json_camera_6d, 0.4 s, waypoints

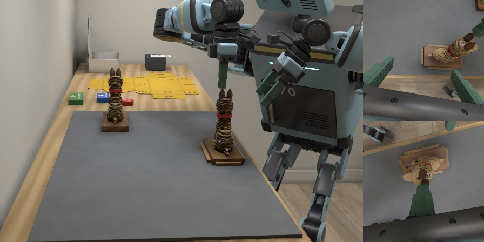R 117 -107 1347, -4 95 30, 12 30 -95, 0. L 217 -68 1248, -60 75 27, 5 -30 95, 110. Base. Camera 515, 4 -95 -30
{"right": {"position": [0.117, -0.107, 1.347], "rotation": [0.992, 0.000, 0.128, 0.122, 0.298, -0.947], "gripper": 0.000}, "left": {"position": [0.217, -0.068, 1.248], "rotation": [-0.794, -0.591, -0.139, 0.054, -0.297, 0.953], "gripper": 0.110}, "base": [0.000, 0.000, 0.000]}

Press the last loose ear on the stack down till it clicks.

{"right": {"position": [0.117, -0.085, 1.354], "rotation": [0.992, 0.001, 0.128, 0.122, 0.298, -0.947], "gripper": 0.000}, "left": {"position": [0.218, -0.067, 1.248], "rotation": [-0.795, -0.591, -0.139, 0.054, -0.297, 0.953], "gripper": 0.110}, "base": [0.000, 0.000, 0.000]}
